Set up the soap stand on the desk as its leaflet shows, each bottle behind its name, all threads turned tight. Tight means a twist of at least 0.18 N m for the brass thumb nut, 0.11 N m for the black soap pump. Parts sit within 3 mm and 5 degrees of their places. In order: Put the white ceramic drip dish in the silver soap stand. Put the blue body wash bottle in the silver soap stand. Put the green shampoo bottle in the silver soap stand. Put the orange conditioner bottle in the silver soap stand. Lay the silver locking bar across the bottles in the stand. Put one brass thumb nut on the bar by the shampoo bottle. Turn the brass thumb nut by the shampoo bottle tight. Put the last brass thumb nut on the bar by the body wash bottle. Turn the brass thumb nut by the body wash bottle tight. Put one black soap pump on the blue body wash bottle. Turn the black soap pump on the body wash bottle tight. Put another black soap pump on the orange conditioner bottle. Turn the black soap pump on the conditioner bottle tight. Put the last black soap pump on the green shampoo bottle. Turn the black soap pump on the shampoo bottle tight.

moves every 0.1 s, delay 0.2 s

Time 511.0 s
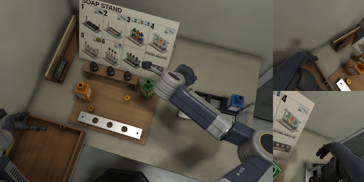C570 R531720339501600500568499574059t515510624i524584625m507584625r490540566l479539560e573670274 L406719299559575530576461447096t515512623i521394624m504394625r487393622l472396602e431720219

R459510506500509500500e457505523
R473512504500505500500
R488511501500503500500
R497506499
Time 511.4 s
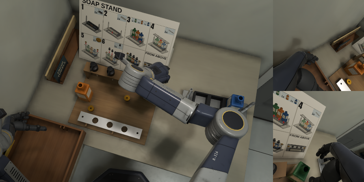C570 R511724342500600500578500563059t515510624i524584625m507584625r490540566l479539560e556673285 L406720299559575530576461448096t515512623i521394624m504394625r487393622l472396602e431720219

R500502499
hold
R500499499
hold
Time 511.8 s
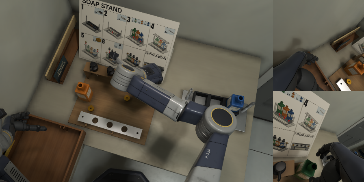C570 R509727343500600500579500561059t515510624i524584625m507584625r490540566l479539560e554674285 L406719299559575530576461447096t515512623i521394624m504394625r487393622l472396602e431720219

hold
R501499499
hold
R501499499
hold
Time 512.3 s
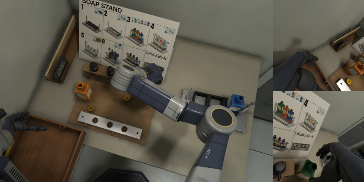C570 R509727343500600500579500561059t515510624i524584625m507584625r490540566l479539560e554673285 L406720299559575530576461447096t515512623i521394624m504394625r487393622l472396602e431720219

hold
R501504499
R502509499
R502515499
R502520499
